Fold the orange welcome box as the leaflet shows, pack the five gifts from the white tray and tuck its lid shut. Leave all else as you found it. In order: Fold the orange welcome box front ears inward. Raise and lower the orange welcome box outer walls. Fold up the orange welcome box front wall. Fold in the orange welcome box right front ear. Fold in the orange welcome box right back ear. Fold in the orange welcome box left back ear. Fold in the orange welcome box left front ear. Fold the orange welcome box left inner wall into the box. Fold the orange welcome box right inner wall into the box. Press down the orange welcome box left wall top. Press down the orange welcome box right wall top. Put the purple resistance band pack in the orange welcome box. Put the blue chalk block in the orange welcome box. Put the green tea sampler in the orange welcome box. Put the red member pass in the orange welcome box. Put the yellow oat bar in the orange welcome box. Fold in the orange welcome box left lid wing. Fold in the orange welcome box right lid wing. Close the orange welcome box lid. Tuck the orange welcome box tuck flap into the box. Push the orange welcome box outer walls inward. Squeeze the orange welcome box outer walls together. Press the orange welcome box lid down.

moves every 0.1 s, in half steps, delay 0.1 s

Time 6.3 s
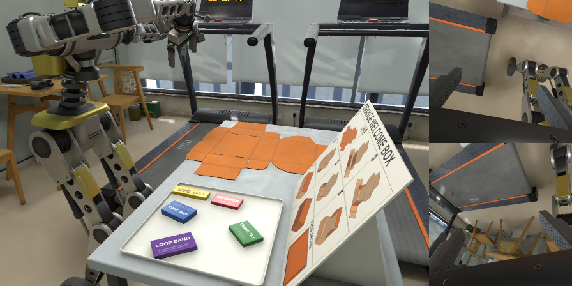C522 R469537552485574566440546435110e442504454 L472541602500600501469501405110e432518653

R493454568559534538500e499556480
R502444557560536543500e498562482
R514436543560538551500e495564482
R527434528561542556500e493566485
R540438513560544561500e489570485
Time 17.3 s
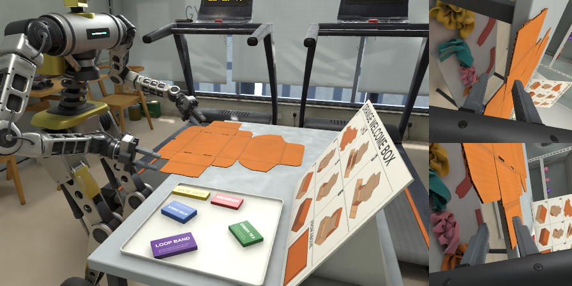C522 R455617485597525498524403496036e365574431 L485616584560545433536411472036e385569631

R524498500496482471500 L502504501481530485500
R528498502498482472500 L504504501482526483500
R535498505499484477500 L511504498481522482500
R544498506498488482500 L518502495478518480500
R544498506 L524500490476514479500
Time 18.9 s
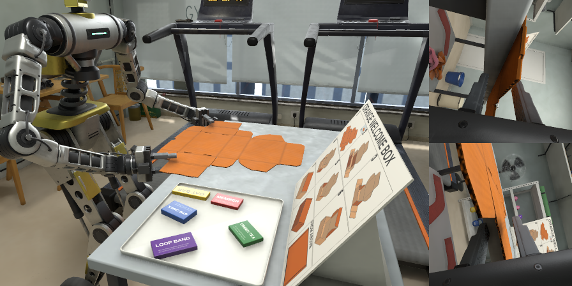C522 R469616486599500513500400500036e376576433 L497616575545500411500400500036e409584613

L500500500
hold
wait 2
R500498500501500503500 L499500502501500503500
R497486501504500512500 L496486502505500513500
R492472502509500526500 L492472504509500526500
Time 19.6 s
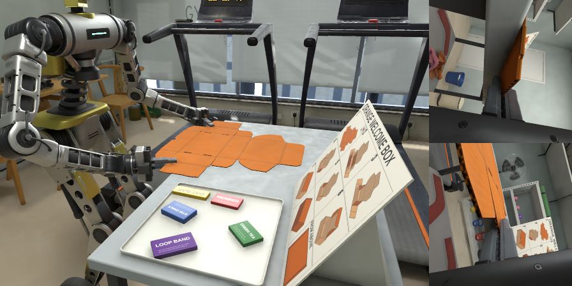C522 R469616486599502513502400500003e375575432 L497616575545501411501400499002e407583615

R477464506512500532500e478472465 L479464510509500533500e459466559
R464464510511500534500 L465462515511500534500
R458464512511500534500 L457462517512500535500
R454466514512500535500 L453464519512502535500
R448468515512500535500 L449466521511502537500
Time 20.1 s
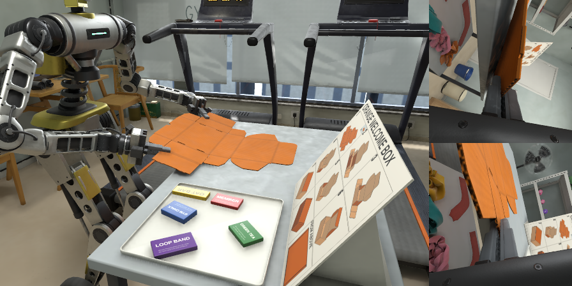C522 R461606489594530514531406490003e370568424 L489606577542523412531406490002e396572631

R445472516512500535500 L446470522511502537500
R443482516511498534500 L446480522511502534500
R445492516510498531500 L448490520510502531500
R458502512511498530500 L460500516510502528500
R471510507510498528500 L473508511510502528500
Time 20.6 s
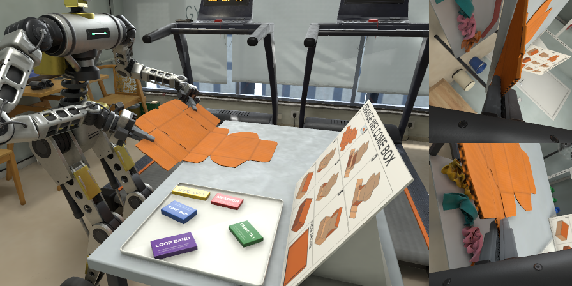C522 R447600494582554518557420481003e369563420 L475600582532542415557420482002e389557643

R489522502511498530500e525482485 L490518508511502530500
R499530497511498534500 L502526504513504531500
R513532492510498536500 L516528499515504532500
R524528490509498533500 L525526495513504531500
R537514484507500524500 L536514490509502523500
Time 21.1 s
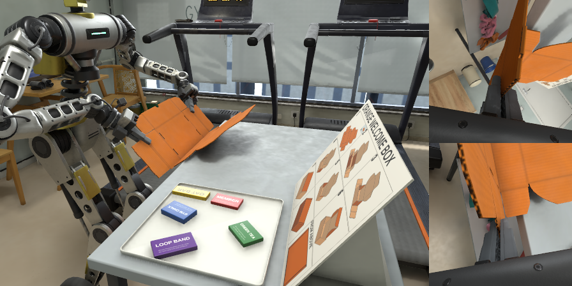C522 R447604494567570524574437476003e376560417 L475603582520555419574437476002e401551649

R539508485506500519500 L537506489505502521500e574484509
R536504486506500516500 L538502490503500517500
R530502489504500512500 L532500493501500513500
R509500497500502500500 L511498498497500501500
R489498502496502488500 L488496507495500487500
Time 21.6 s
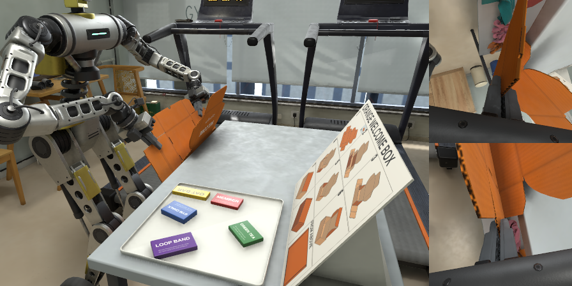C522 R455606491556578527583450474003e384557416 L483605579511562422583451473002e414548650

R474494506494500481500 L474490509492500480500
R468490507493500478500 L470486511490500479500
R471486507493500478500 L473484511491500477500
R477482506493500478500 L477480509491500477500
R483480503492500480500 L485478507492500480500
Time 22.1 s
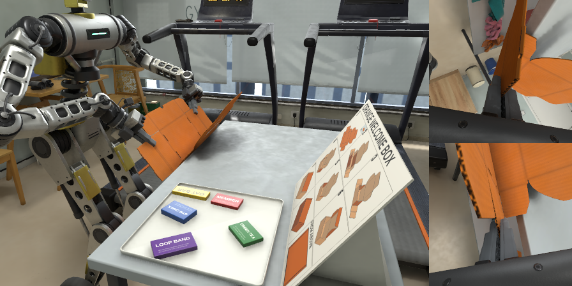C522 R448603493569568523572435477003e374561418 L476602581522554419572435476002e398551648

R492478502494500481500 L492476504492500483500
R498470499496500485500 L501470503494500484500
R502466497496500485500 L504464501494502484500
R508468496494500481500 L508468498494502481500
R512476493493500476500 L511476498491500474500
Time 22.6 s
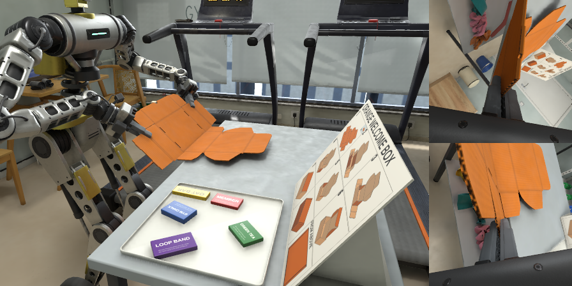C522 R447595494580557520560423480003e371562418 L475595582530545416560423480002e390554645

R522492489490502469500 L522494496489500470500e489540470
R533512487489502466500 L533510491487500467500e503552461
R540526484488500465500 L541526489488500465500e512564450
R541534482488500465500 L542534488488500465500
R540542484488502465500e503528524 L541542489488500465500
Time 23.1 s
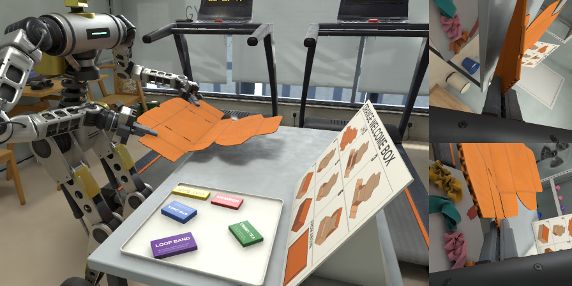C522 R455597491593533516535407488003e367566422 L482597579540526412535407488002e391569633

R536548486488502465500 L538548490489500466500
R532550485488502468500 L533550491489500466500
R529550486489502470500 L531550490490500469500
R532552485491502477500 L534550489494498477500
R533548487494502484500 L537546489496498485500
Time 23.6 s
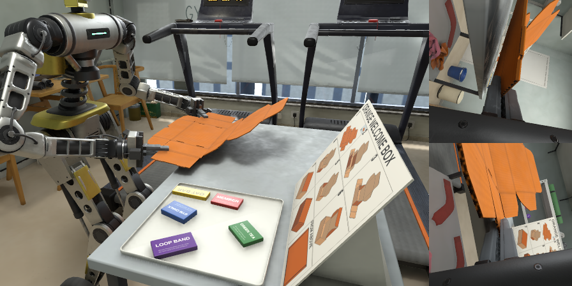C522 R464609488599505514505400498003e372574430 L492610576544503410505400499002e402582617

R527536489 L527536492498498492500
R515522493 L515522496
R505510496500502500500 L506508499
R501504498
hold
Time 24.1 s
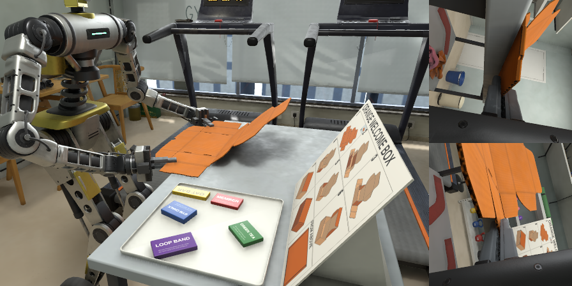C522 R469616486599500514500400500003e375576433 L497616575544500410500400500002e409584614

R501500498
R501500498500502500534 L502502501500498500534
hold
hold
hold
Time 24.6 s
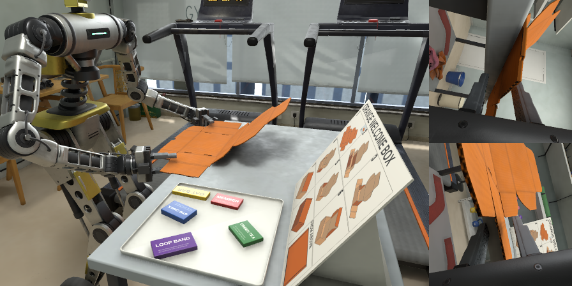C522 R469616486599500514500400500037e375576433 L497616575545500410500400500036e409584614

R494500501 L494500498
R466500496 L465500491
R436500490502502501500 L433500481
R433494485510506507500 L419498469500502500500
R444490483518508512500 L422498461
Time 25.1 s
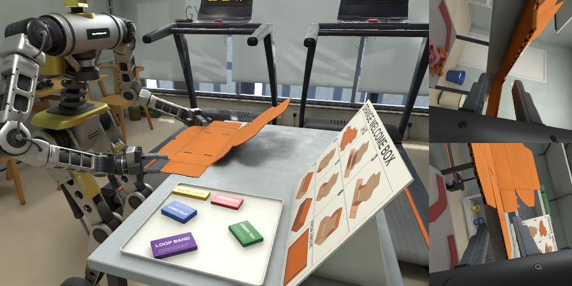C522 R458616484599502511502400497037e368574430 L485616571544500410500400499036e397584613

R458490483523510516500 L429500451500504500500e437492489
R470490484524512519500 L437500443e447492485
R479488485525512520500 L460498441
R483490486526512518500 L482500449
R483490486525512517500 L494500469
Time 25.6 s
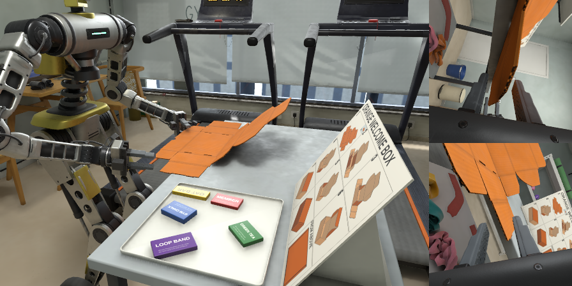C522 R450613480598517503518405473037e360568426 L472616556543501410500400499036e384583608

R485490487523510516500e492482483
R488494492515506510500
hold
hold
hold
R501496498510506510464 L502500501500502500464
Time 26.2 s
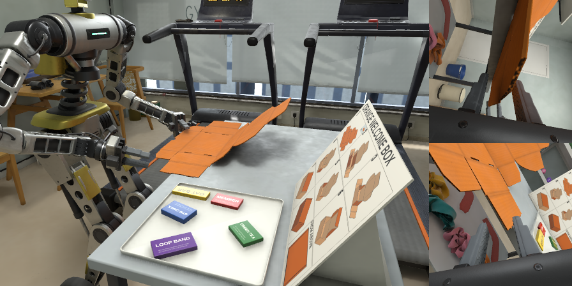C522 R448611478597525501523411462037e359566423 L472616555543500410500400499036e384583607

R501494498524512519500
R501494498527514521500
R501494498528514519500 L500500500501500503500
R501494498530514520500 L500496500504500515500
R500494500529512522500 L500490500510500528500
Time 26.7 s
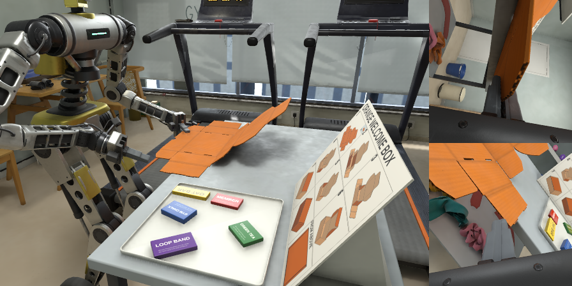C522 R448610478591541498531426441000e359564422 L472616555542502409502400499002e384582609

R500494500527512521500 L500488500511500534500
R500494500527514521500 L503488499512500535500
R501494503527514521500 L503488499511500537500
R501494503528514519500 L504488498511500537500
R501494503528514519500 L504488498513500538500
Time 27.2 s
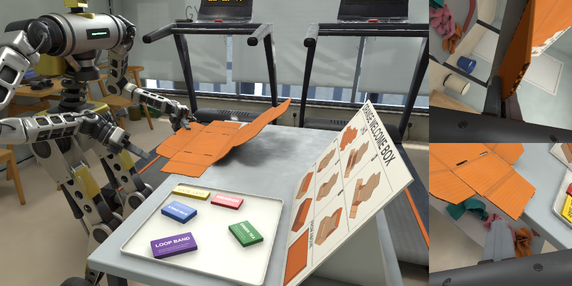C522 R448608478581559500535451420000e362563420 L472612555539523411532406490003e386576622

R501496503529512522500e520488489 L506490499513500538500
R501496506529512522500 L507492497513502538500e559464560
R501496506527514521500 L507490497513502538500e566464555
R502496508527514521500 L507490497513502538500
R502496508528512519500 L508492496513502538500
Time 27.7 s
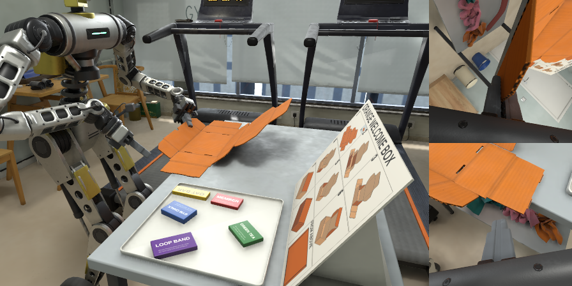C522 R448607479568573507530481407000e366561418 L474609554528544414561423480003e400567637

R502496508530512520500 L508492496511502537500
R503496509529514522500 L509492497511500537500
R503496509527514521500 L511494495512500540500
R502496511528512519500 L511494495512500540500
R504496512528512519500 L511494495511500537500
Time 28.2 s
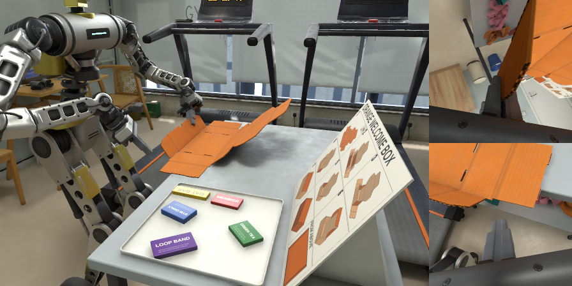C522 R448606482555581521519512403000e370560417 L477607553509559420582450473003e417563640

R504496512527514521500 L511496495511500537500
R503496514529514522500 L512496493511500537500
R504496515530512520500 L512496493511500537500
R504496515528512519500 L512498493510500536500
R503496514527512521500 L512498493509500533500
